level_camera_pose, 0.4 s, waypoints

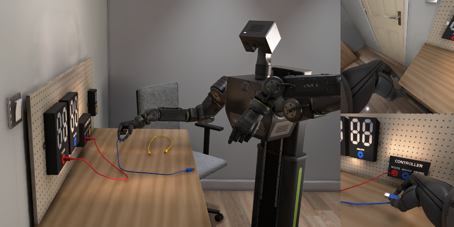R -220 577 1789, -29 76 -58, -94 -35 2, 2, tips 14 29 104, 13 49 105, 6 37 55, -8 35 49, -18 34 45. L 209 373 1186, -31 84 45, 50 -26 83, 13, tips 12 -21 104, 13 -57 105, 6 -36 62, -8 -34 55, -18 -32 50. Base. Camera 654, 1 24 97, 100 -3 0
R445644697471576442406465502002t500500500i500500500m500500500r500500500l500500500 L552593546469584545550474583013t500500500i500500500m500500500r500500500l500500500 B500500500

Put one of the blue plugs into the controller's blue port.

R447633697471576442406465502000t500506498i501494498 L552593546469584545550474583012t500500501r500499500l500500499
